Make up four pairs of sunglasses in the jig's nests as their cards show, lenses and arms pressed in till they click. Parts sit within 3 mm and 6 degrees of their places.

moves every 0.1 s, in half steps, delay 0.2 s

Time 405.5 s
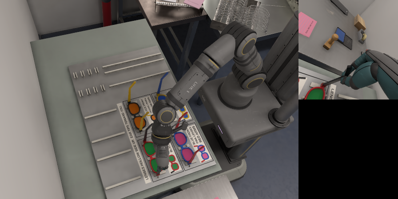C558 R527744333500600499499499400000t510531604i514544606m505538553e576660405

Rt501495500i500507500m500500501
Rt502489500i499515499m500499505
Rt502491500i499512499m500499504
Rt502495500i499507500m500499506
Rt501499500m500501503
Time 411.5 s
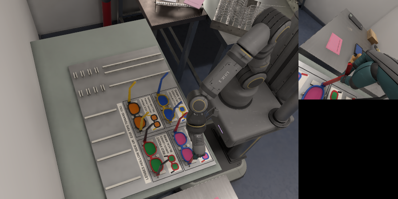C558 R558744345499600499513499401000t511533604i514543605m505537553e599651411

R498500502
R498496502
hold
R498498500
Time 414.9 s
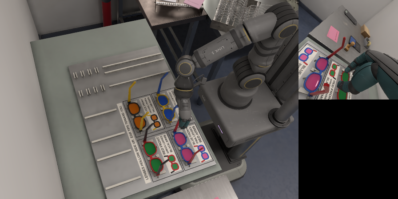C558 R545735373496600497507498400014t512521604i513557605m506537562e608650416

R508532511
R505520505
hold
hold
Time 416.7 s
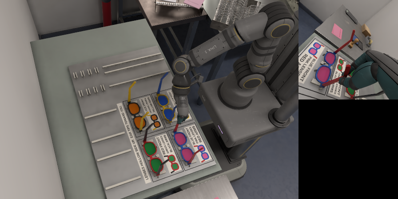C558 R546743378497600495506495400000t513529605i514544605m506537562e603650416

R495500493509500495500t503523488i505475486m500500497
R493500491509500495500t503524488i505475486
R495500495i505475486m500500497
hold
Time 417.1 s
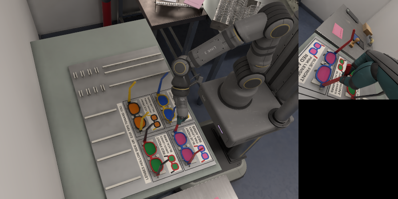C558 R545743378499600498506498400000t513531604i514542605m506537560e603650416

Rt504524489m500500497
hold
hold
Rm500500498
hold
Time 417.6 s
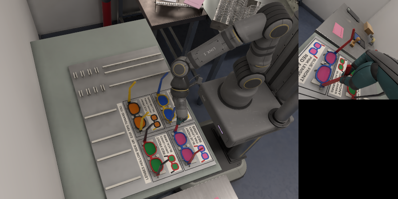C558 R545743377500600500506500400000t512531604i515541605m506537556e602650416

hold
R500500502500496500500m500501498
R503500504500492500500
R502504502500492500500
R500510502
R500514500
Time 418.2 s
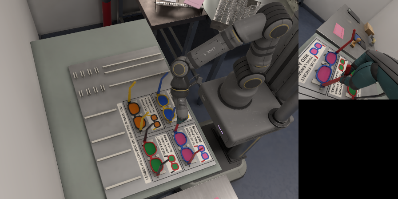C558 R545743377500600499508499400000t512531604i515541605m506538553e602650416

R498516500
R498516500
R498518500
hold
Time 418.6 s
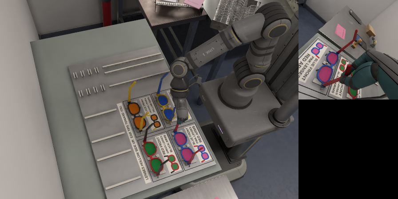C558 R545744377500600499510499401000t512531604i515541605m506538553e601650416

hold
R500508500
R500502500
R500498500
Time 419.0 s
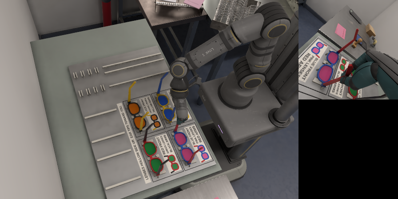C558 R545744378499600499510499401000t511531604i515541605m506538553e600650415

R498496500
R498496500
hold
hold
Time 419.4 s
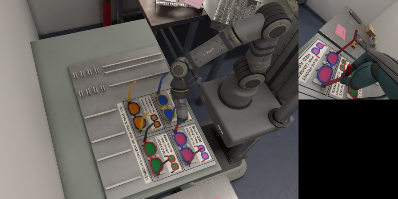C558 R545744377500600500510500401000t511531604i515541605m506538553e601650416

hold
Rt503519492i503481490
Rt501507498i501493497
Rt500499500i500501500
Rt500499500i500501500
Rt500498500i500501500
Ri500502500
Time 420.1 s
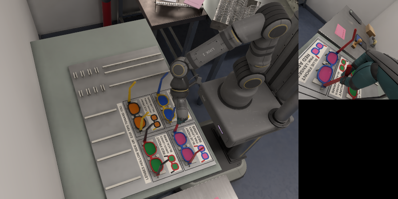C558 R545744377500600500510500401000t511530604i514542605m506538553e601650416

Rt501495500i499507500m500500501
Rt501490500i498514499m500499505
Rt501493500i498512500m500500504
Rt501497500i499508500m500500504
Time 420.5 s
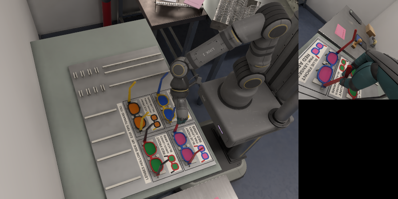C558 R545744377500600500510500401004t511526604i514547605m506538554e601650416

Rm500501503
Rm500500502
R498498500m500500502
R496488501
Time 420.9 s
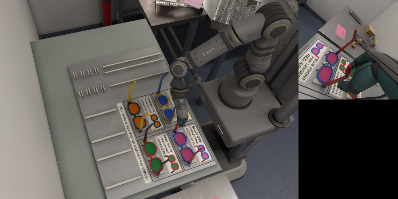C558 R545744377500600500510500401014t512521604i513558605m506538559e601650416

R490476502m499500502
R481462509500502500500
R475454520500504502500
R474470544499508504500m500500501
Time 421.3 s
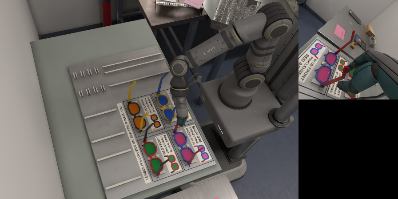C558 R545741378500600500510500401014t512521604i513558605m505537561e602650416

R479494564497510507500
R491520558497508505500m500499501
R502534536
R507536517500502502500
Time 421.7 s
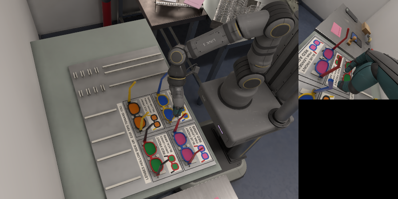C558 R540737387496600498505498400014t512521604i513558605m505537562e604650417

R507528507
R505516503
hold
hold
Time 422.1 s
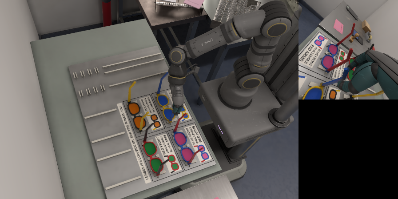C558 R542743389496600498504498400013t512521604i513558605m505536562e602650417

hold
R496498503498498498500t501502500i500498500
R495498507493498497500t501504500i500496500
R495498507t500504500
Rt500504500i500496500
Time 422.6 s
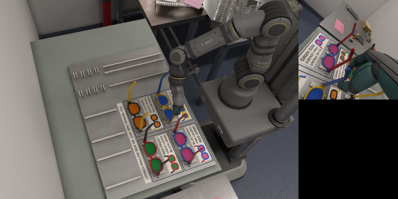C558 R542743389496600498504498400013t512522604i513558605m505536562e602650417

R498500500500500498500t500503500i500496500
R498500500t500503500i500496500
Rt500503500i500496500
Rt500503500i501496500
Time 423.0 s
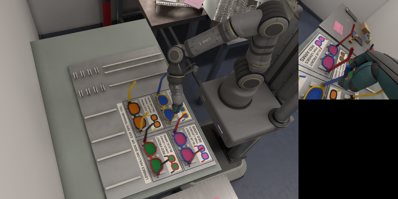C558 R541743390497600495505496400006t513526604i513553605m505536562e601650417

Rt500504500i501495500
Ri501495500
R495500495506500497500t500504500i500495500
R495500491509500495500t500504500i500495499
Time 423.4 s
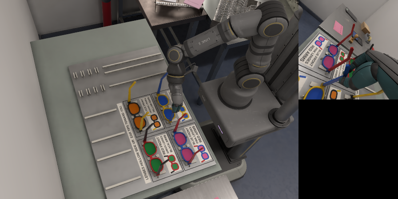C558 R541743390497600495505496400000t513530604i514547605m505536562e600650417

R495500491t500505499i501494498
R497500496504500497500t502514494i503485493m500500498
Rt503524488i505478487m500500497
R498500500t503525487i505477486
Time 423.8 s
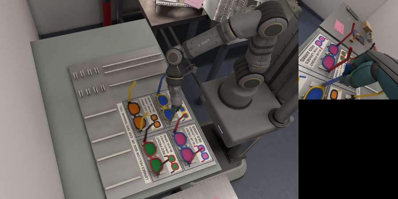C558 R541743389500600499505499400000t513532605i514545606m505536562e600650417

Rt504525487i505477487m500500497
Rt504524488
Ri505476487m500500497
hold
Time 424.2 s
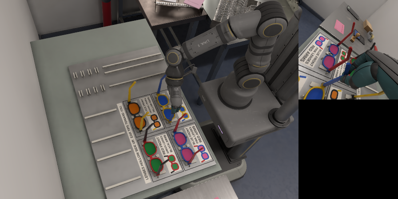C558 R541743389500600500505500400000t512534604i514544605m505536559e599650417

hold
R498500502500492500500m500500498
R496500503500484500500
R496504503500486500500
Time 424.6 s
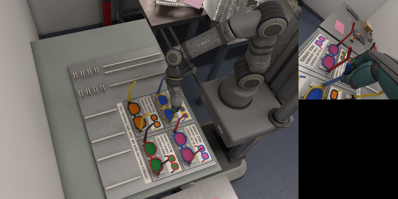C558 R541743389500600500505500400000t512534604i514544605m505536556e599650417

R496510503500492500500m500501498
R498512502
R498516500
R498516500
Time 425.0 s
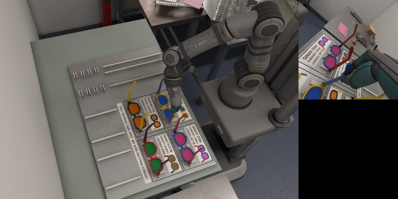C558 R540743389500600500512500401000t512534604i514544605m505537554e597651417

R500518500
hold
hold
R498508502
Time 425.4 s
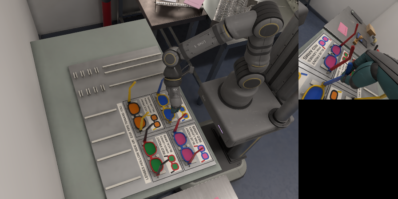C558 R540744389500600499513499401000t511534603i514544605m505537553e596651417

R498502502
R498498502
R498496500
hold
